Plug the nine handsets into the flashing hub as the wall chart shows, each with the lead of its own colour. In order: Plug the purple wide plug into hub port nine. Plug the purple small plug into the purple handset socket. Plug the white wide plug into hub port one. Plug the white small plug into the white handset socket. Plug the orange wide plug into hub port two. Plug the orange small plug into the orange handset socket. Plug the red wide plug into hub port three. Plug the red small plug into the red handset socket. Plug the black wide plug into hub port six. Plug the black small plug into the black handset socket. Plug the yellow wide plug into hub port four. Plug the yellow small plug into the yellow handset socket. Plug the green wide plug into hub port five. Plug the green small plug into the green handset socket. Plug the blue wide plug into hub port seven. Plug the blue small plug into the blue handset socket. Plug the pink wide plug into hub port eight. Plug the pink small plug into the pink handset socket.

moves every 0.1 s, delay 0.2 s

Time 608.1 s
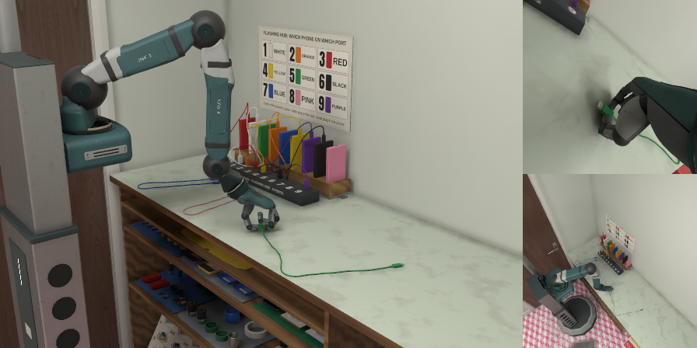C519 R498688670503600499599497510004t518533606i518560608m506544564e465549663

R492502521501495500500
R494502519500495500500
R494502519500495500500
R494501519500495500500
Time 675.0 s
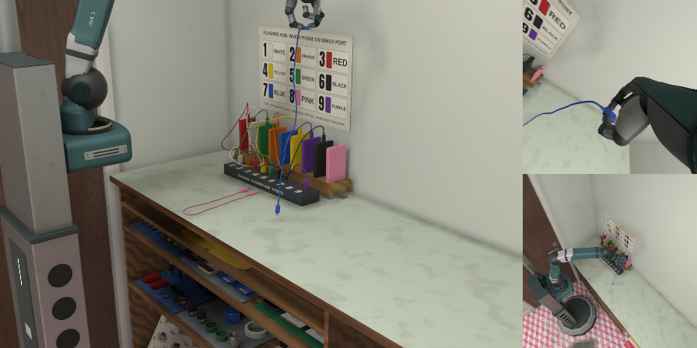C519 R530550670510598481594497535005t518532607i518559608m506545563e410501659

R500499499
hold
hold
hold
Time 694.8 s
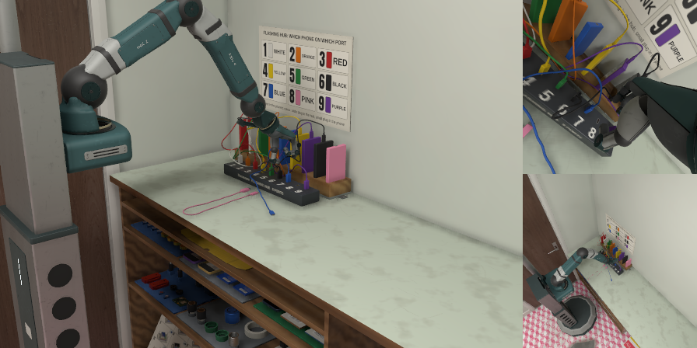C519 R518660739509599496579495561033t515515609i515582610m506544574e449537694

R494499493t500499502
R494499493499499499500
hold
R498500499500500500500
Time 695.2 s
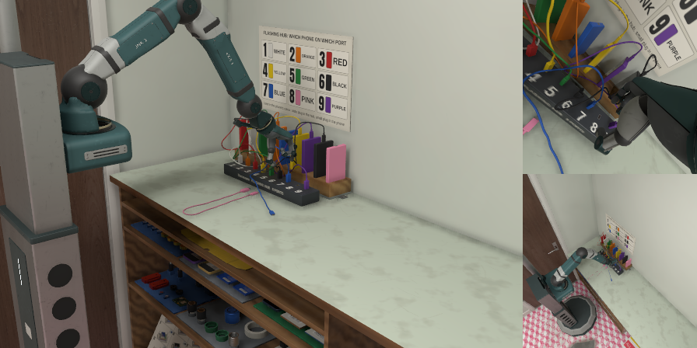C519 R515659736510599496579495561038t515510614i515584616m506543574e448534693

hold
hold
R499499498t500498503i500504506
R497499497t500496506i500505508
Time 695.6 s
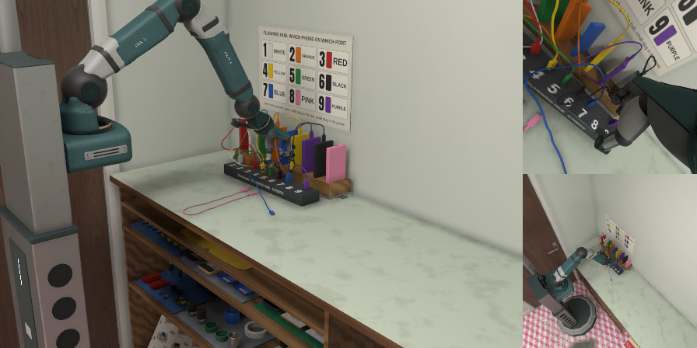C519 R514660736510599495578495562038t515510615i515584616m506543574e447534693

R496499496t499487509i501510509
R497499496t499488507
R497499496t499492503i500507502
R496500496t501500501i500501500
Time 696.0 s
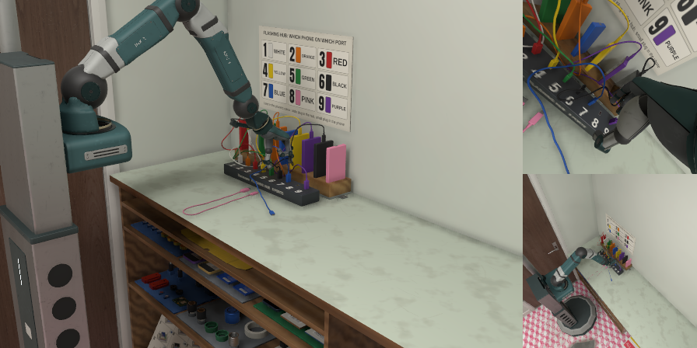C519 R513659735510599495578495562051t515502623i515593625m506543574e447533692

R496500495t501497500i500505500
R496500495499500500500t501496500
R495500493
R494500492
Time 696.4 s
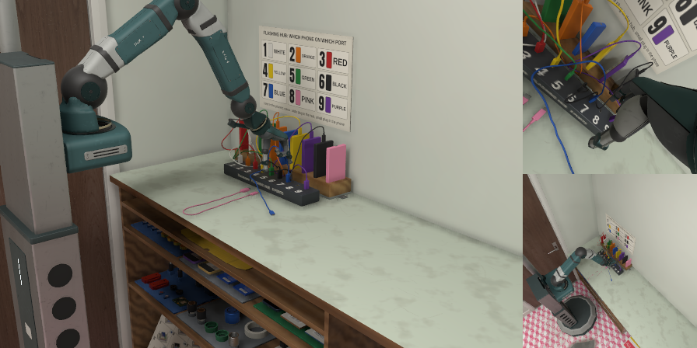C519 R512659733510599495579495562058t515498625i515597626m506543574e446532692

R494499492
R495500492
R497500495
R499500498
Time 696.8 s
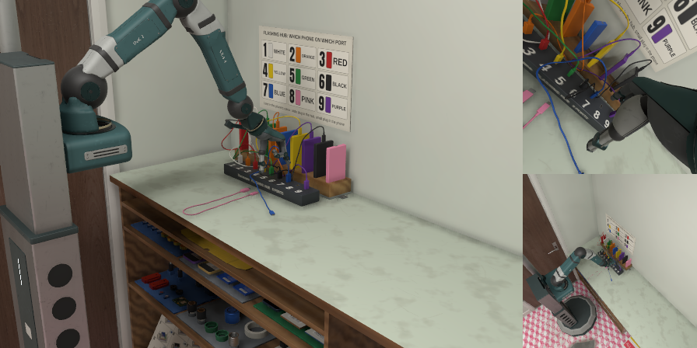C519 R509659730511599494579495562063t515493624i515600626m506543574e446531690

hold
hold
R500496486501504500500t500506500i500496500
R500494471502509501500t500511499i500490500
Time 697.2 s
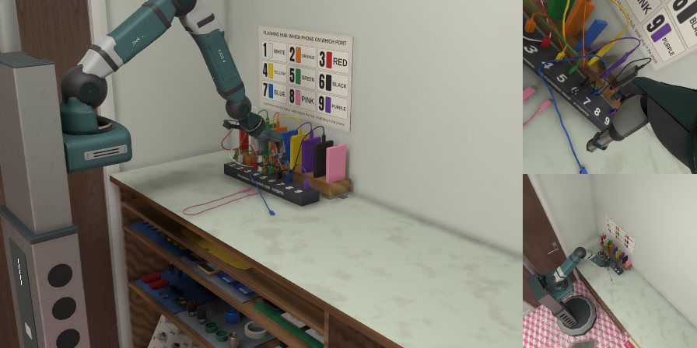C519 R508659729511599494579495562063t515493624i515600626m506543574e446530690

R501501462503512503500t500511496
R501513459503513503500t500510491
R501526462503513502500t501513483i500494490
R501535465503512502500i500490484
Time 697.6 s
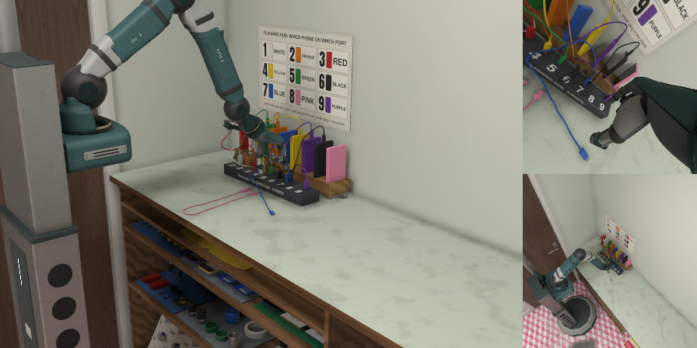C519 R508659716507600496586496550047t515505623i515590626m506543574e446528685

R501536469502510502500t501512490i501490483
R501532474502508501500t500511496i501491489
R500526479502507501500t501512499i502490496
R500520483501505501500t501510499i501490499
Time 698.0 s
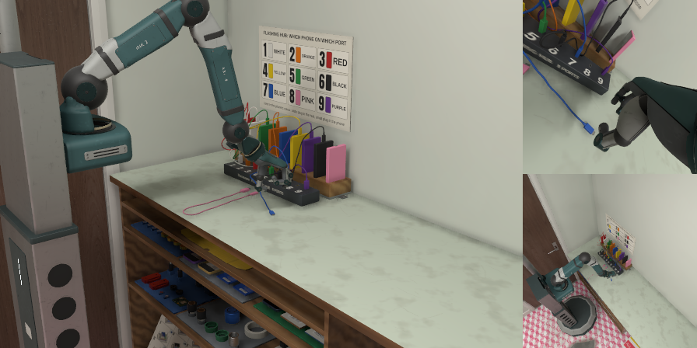C519 R508673703504600500593497535027t517518607i516578610m506543574e454536681

R501511490500503500500t501506500i501489500
Ri500495500
Ri501495500
R500499500500500500500t499498500i500498500
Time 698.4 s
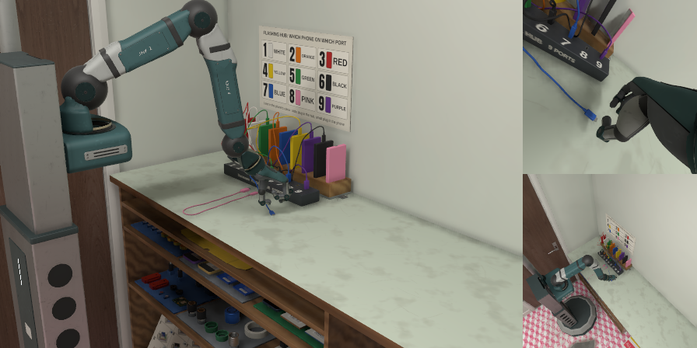C519 R509680697503600501596497529010t518530606i517566608m506543574e459543679

Rt499500500
R499501501t500498499i500498499
R497508507499498502500t500502500i500499500
R495516512499497503500t500501499i500498499
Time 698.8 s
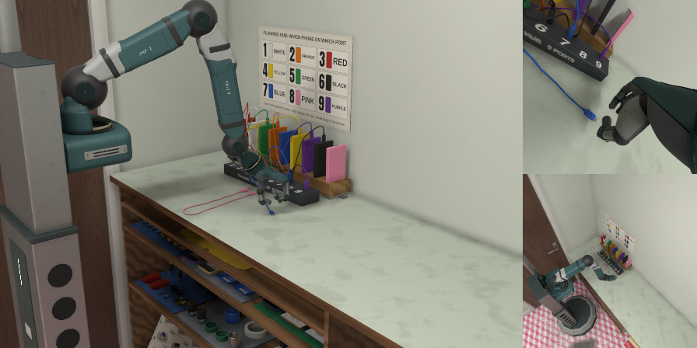C519 R509680697503600501596497529009t517529607i518564608m506543574e459543679

R496518513499497503500t501504499i501496499m500500497
R497516510499498503500t500500499i500499500m500501500
R497513506t500500501i500501501
R499510503500499500500m500500502
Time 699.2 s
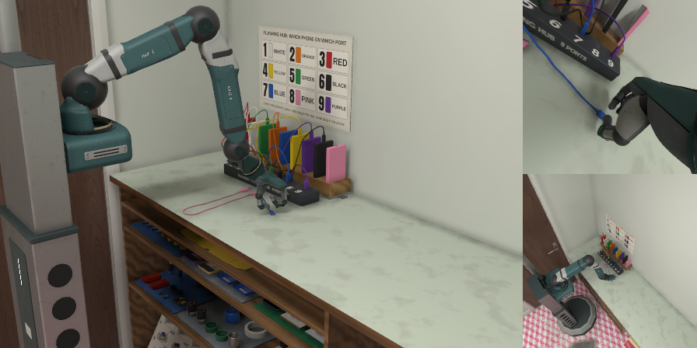C519 R507687702498600499594502533005t518532605i518561607m506543572e461548682

R499508501m500500501
R500506501500500500500
R500504500
R499504500
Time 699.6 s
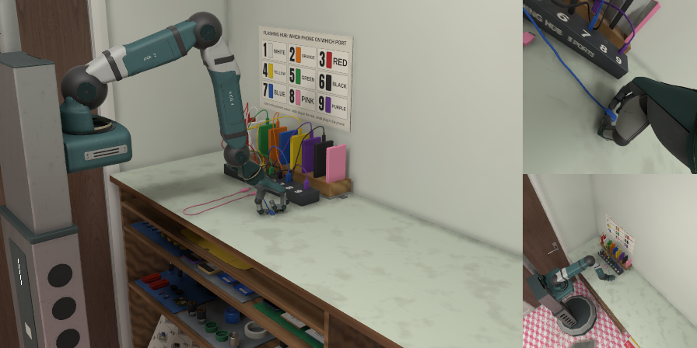C519 R506690703498600499594502534007t517531607i518562607m506543574e462551683

Rt500505500i500496501
hold
hold
Rt500501500
Rt500499499i500499500
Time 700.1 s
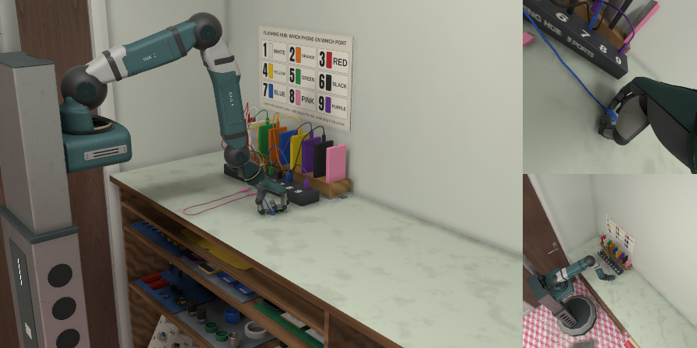C519 R507690703499600500594501533003t517534607i518560607m506543574e462551683

Rt501501498i501497499m500500497
R498503499
R498502499t501502499m500500497
R498501499t500502499m500500497
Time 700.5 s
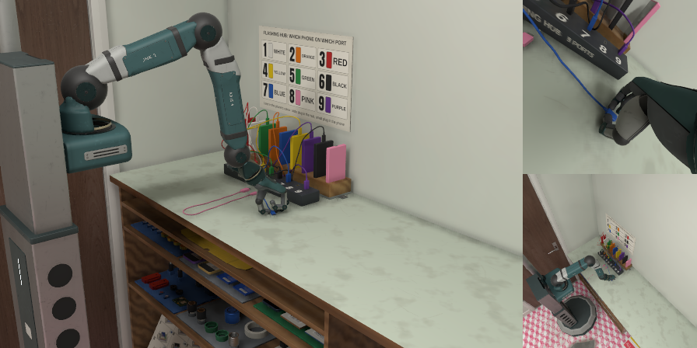C519 R507690703499600500594501533003t517534606i518560607m506543573e462552683

R499500499m500500497
Rm500500497
Ri500497499m500500497
R500498500t500503499m500500497
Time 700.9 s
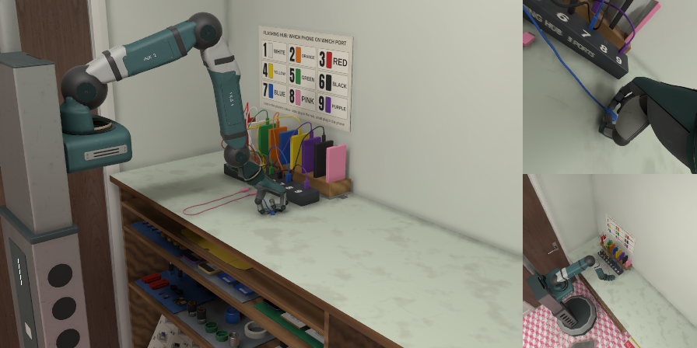C519 R506690703498600499594502534002t518534606i519559607m506544569e462551683

R500496500
R500496500m500501498
hold
hold
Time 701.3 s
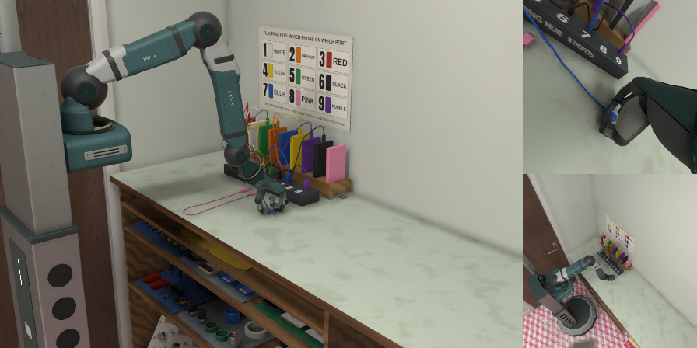C519 R506689703498600499594502534002t517534606i519558607m506544566e462550683

hold
R505489502t501505498i501495498
R510478505t501507497i501493497m500500499
R514475506499498499500
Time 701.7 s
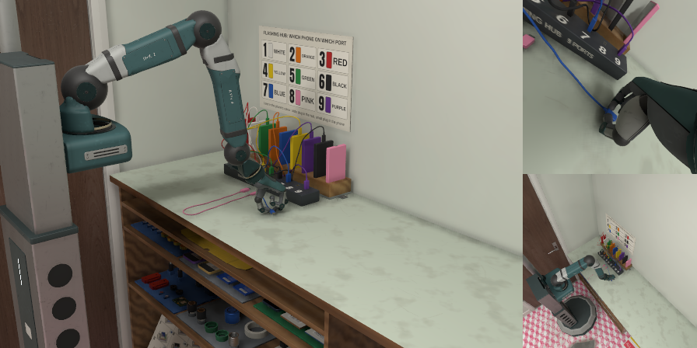C519 R506689703498600499594502534002t517534606i518558607m506545565e462550683

R520477506498497499500t501508497
R528482506497496498500m500500499
R532487506496494496500
R534491506495493495500
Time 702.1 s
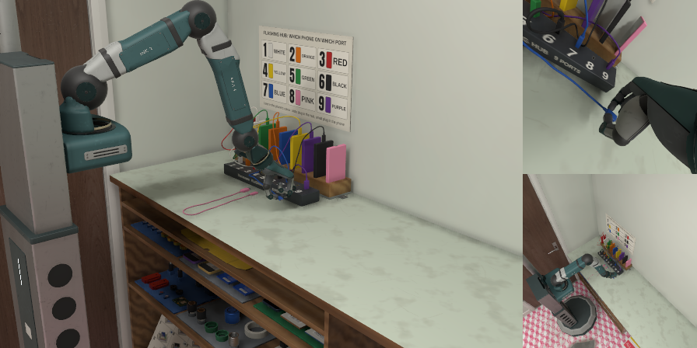C519 R516678706500600497593501537002t518535606i518558607m506545564e459543682

R533493508495492495500
R529497512494490494500
R524500515494488493500
R519503517494488493500
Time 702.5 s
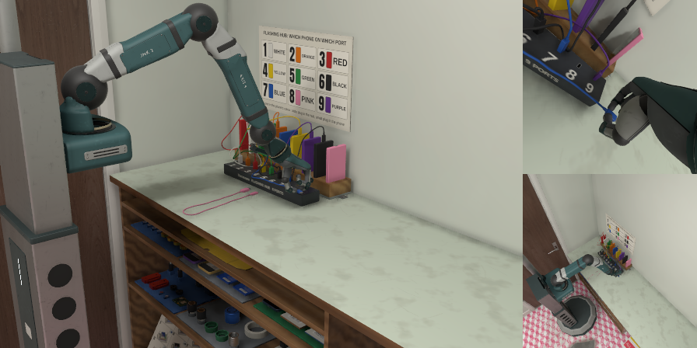C519 R530675710508599490587498549002t518535606i518558608m506545563e460547683

R515503517495489494500
R508502511497493496500
hold
hold
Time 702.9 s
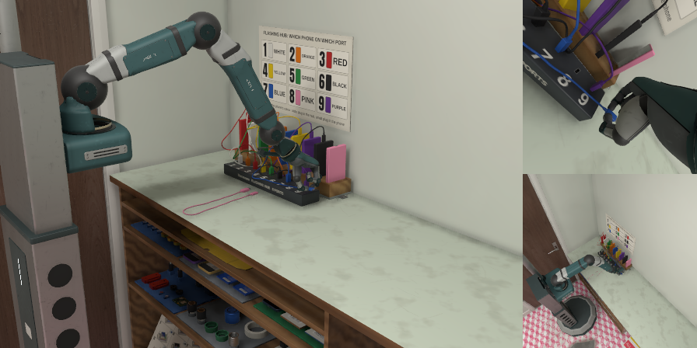C519 R537676716518597484579495562002t518535606i518558608m506545563e461552686

hold
hold
hold
R500506500
R500512500
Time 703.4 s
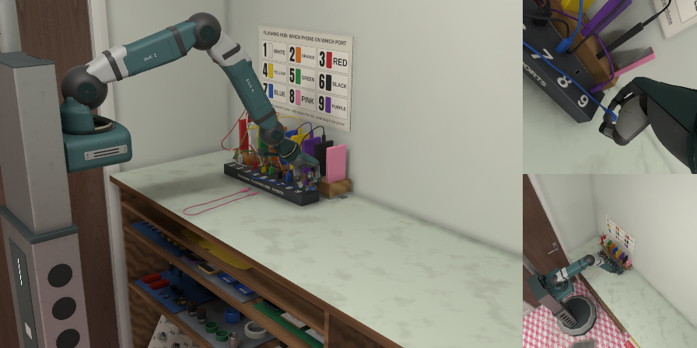C519 R537676716519597484579495562002t518535606i518558608m506545563e461552686

R500514500
R500512500500500500500
R500510500
R500510500
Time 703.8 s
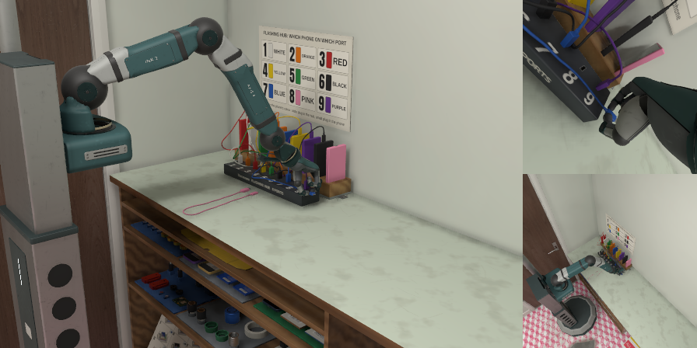C519 R537681716519597484579495562002t518535606i518558608m506545563e463556686

R499510500
R499509500t501507497
R500505500
hold
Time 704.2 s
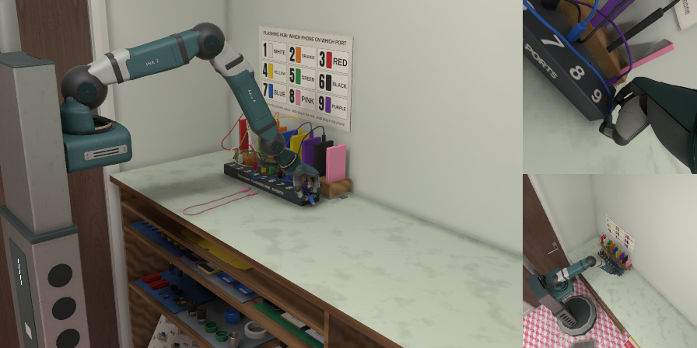C519 R537684716519597484579495562002t518535606i518558608m506545563e464559687

hold
hold
hold
hold
hold
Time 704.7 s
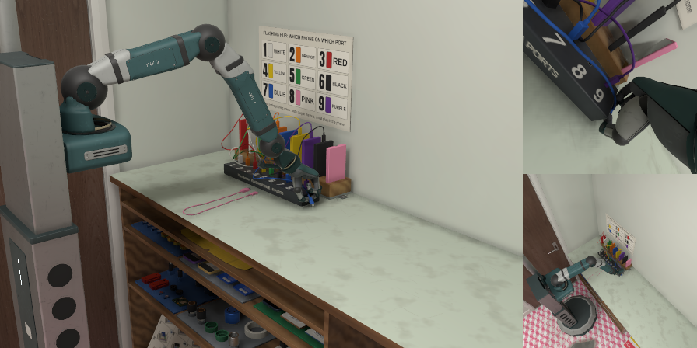C519 R537685716519597484579495562001t518535606i518558607m506545563e464559687

hold
hold
hold
hold
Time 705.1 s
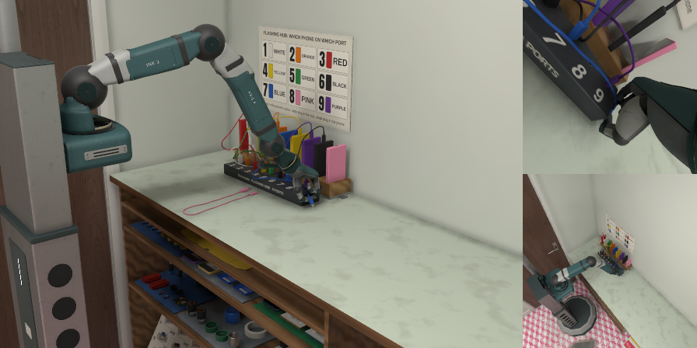C519 R537685716519597484579495562001t518535606i518558607m506545563e464559687

hold
hold
hold
hold
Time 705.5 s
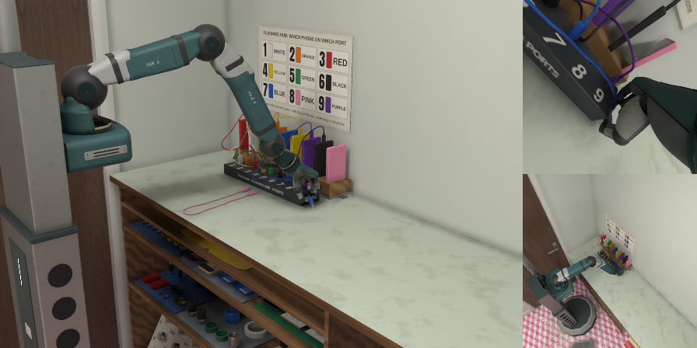C519 R537685716519597484579495562002t518535606i518558607m506545563e464559687

hold
hold
hold
hold
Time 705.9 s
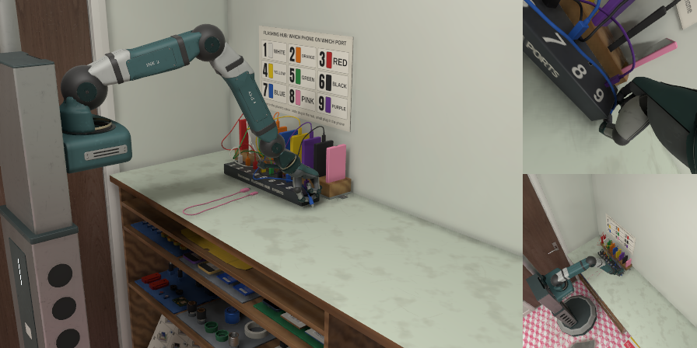C519 R537685716519597484579495562001t518535606i518558607m506545563e464559687

hold
hold
hold
hold
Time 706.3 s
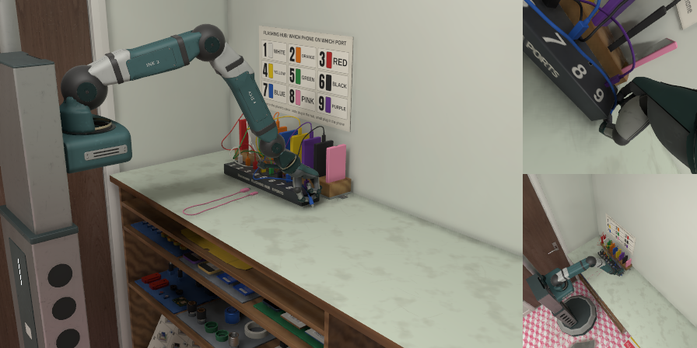C519 R537685716519597484579495562001t518535606i518558607m506545563e464559687

hold
hold
hold
hold
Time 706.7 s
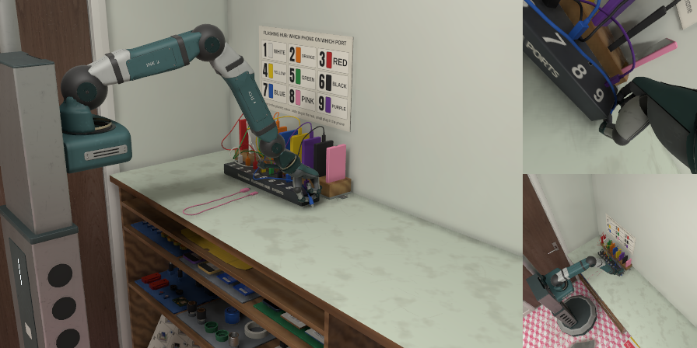C519 R537685716519597484579495562001t518535606i518558607m506545563e464559687

hold
R501495498t500507497i501492495
R502489497i502491495
R502480497
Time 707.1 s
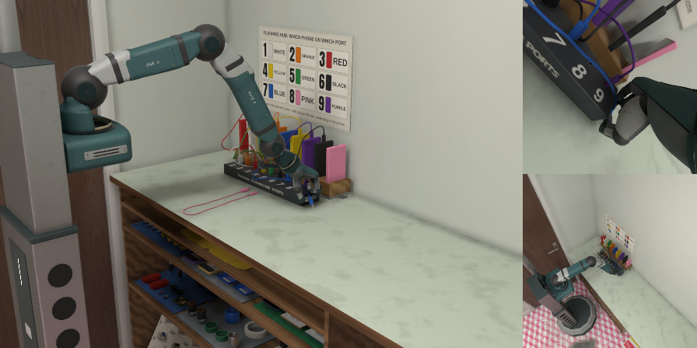C519 R537685716519597484579495562002t518535606i518558607m506545563e464559687

R499471498
R491464500
R484459501501500501500
R479456503502501502500
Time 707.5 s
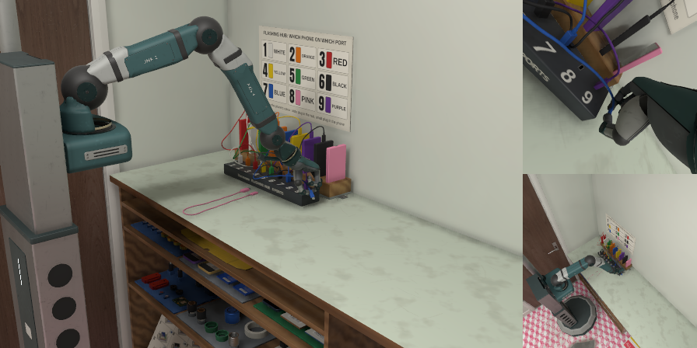C519 R537677715519597484579495562002t518535607i519558607m506545563e462552685

R476454506503501502500
R475454513503501502500
R475456520504500503500
R476459526504500503500
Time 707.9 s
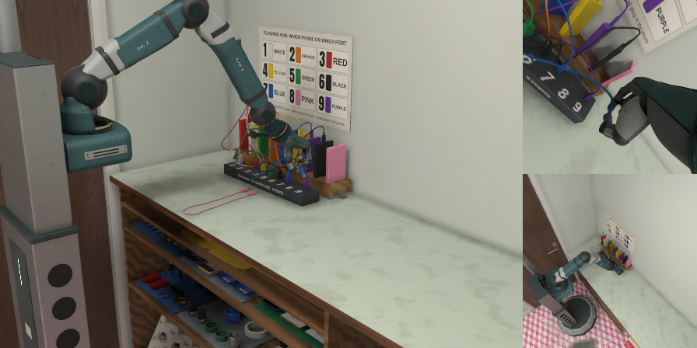C519 R528658716518598486579494561002t518535607i519558607m506545563e453535684

R478460530504499503500
R478461533504499504500
R479462534505499504500
R483466538505499504500
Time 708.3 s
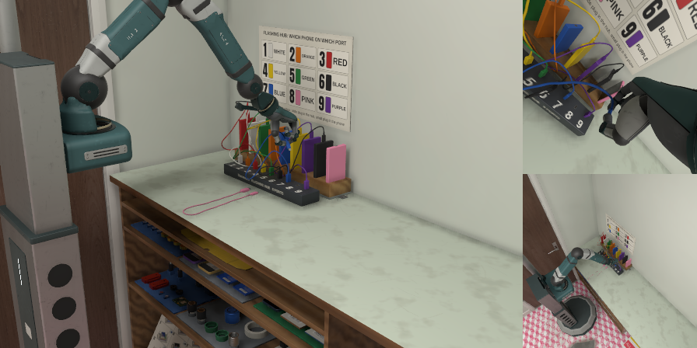C519 R518640726514599492579493561002t517535607i519558607m506545563e440522684

R488472543505499504500
R497481549504499504500
R504488553504499504500
R508494555504500504500
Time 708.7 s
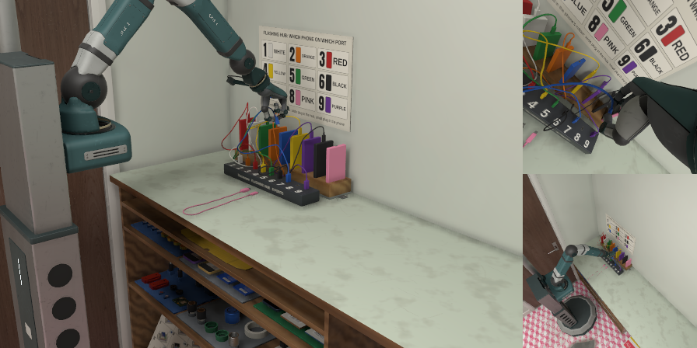C519 R511625745508600500579493561002t517535607i519558607m506545563e431517688

R510496554504500503500
R512497554504500503500
R513499552504501503500
R515504547504501502500
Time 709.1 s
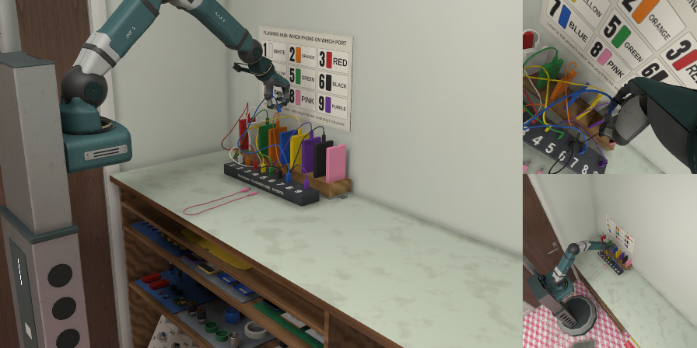C519 R514622765503600504579495562002t517535607i519558607m506545563e434523695

R518509540503501501500
R516514528
R513517517
R507512508
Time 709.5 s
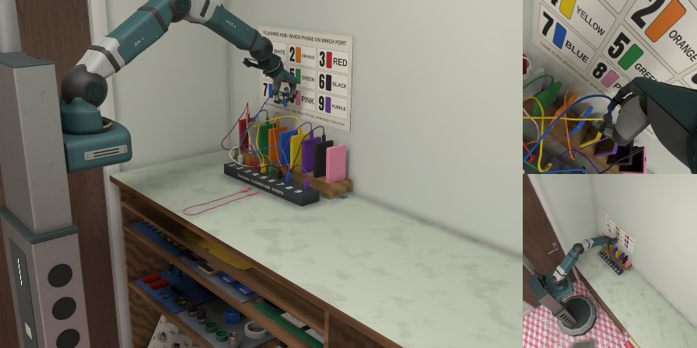C519 R521624787499600509579496561002t517535607i519558607m506545563e442541707

hold
hold
Rt501508496
R500501500
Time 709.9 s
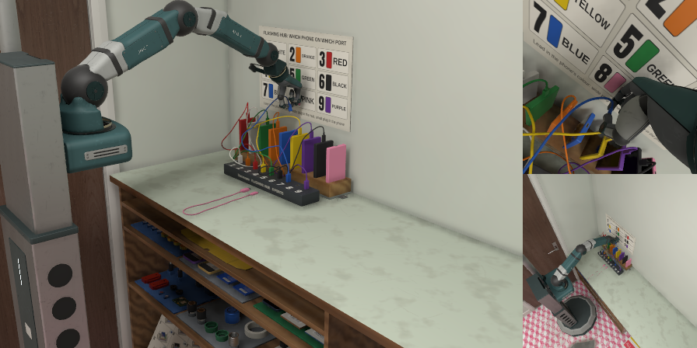C519 R523628790499600509579495561002t517535607i519558607m506545563e443545709

R497507505501500501500
R493514509
R493518510501500501500
R495518507
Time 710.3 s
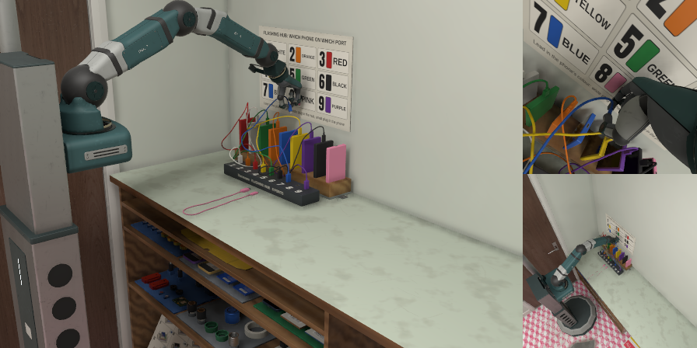C519 R523629791499599510580495560002t517535607i519558607m506545563e443545709

R497518504501500500500
R499517501
R501516499
R502511498
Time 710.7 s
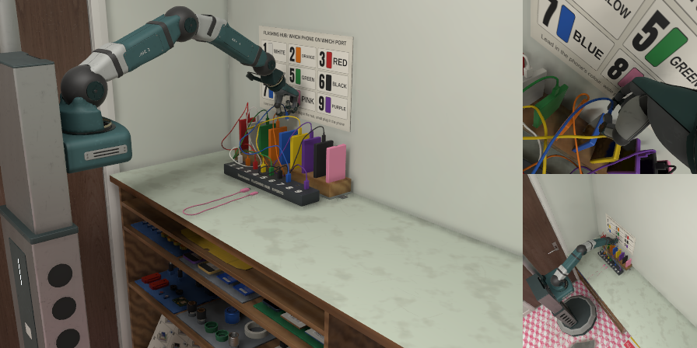C519 R520638794498599511580495560002t517535607i519558607m506545563e444551712

R501506498t501509495i501492496
hold
R500500500
hold
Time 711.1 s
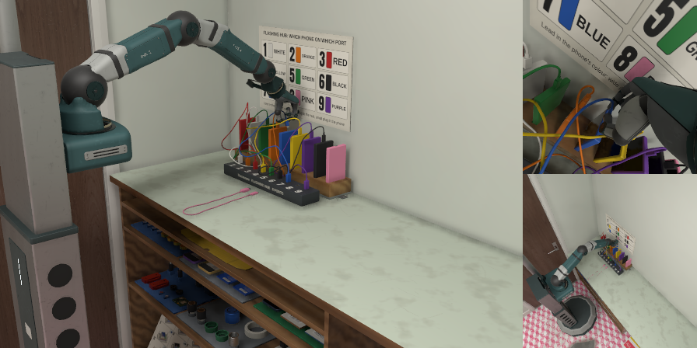C519 R521642793498599511580495560002t517535607i519558607m506545563e444552712

hold
R500503499t501511495i502490495
R501506499t501512494i502489494
R501507499
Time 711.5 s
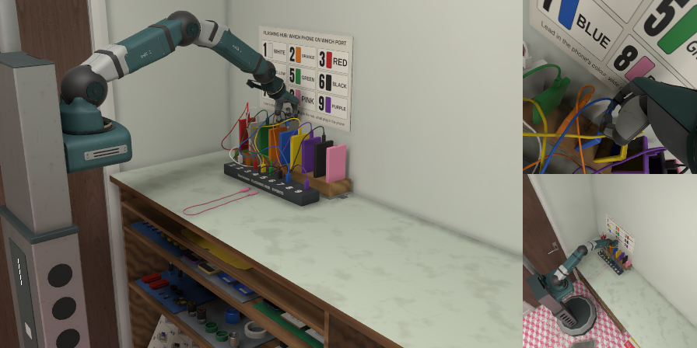C519 R521642793498599511580495560002t517535607i519558608m506545563e445552712

R501505499500500500500
R501503498
R502502497
R502502497499500500500
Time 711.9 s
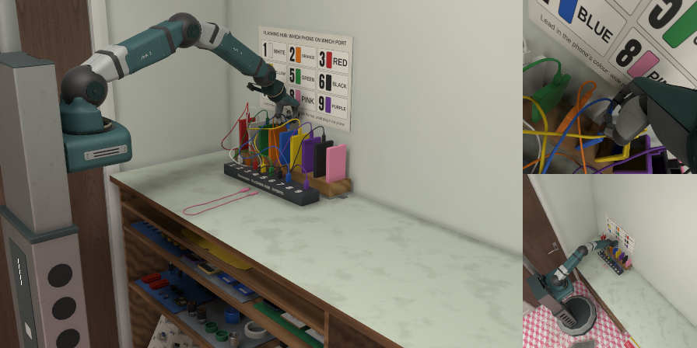C519 R521644793498599511580495560001t517535607i518558608m506545563e445554712

R502501497
R503502496
R503502496
hold
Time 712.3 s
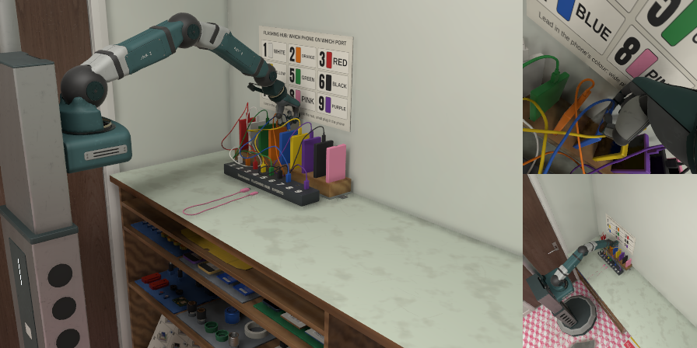C519 R522645792498599510580495560001t517535607i518558608m506545563e445554712

hold
hold
R501503498t502516491i503486491
R502503497i503485491
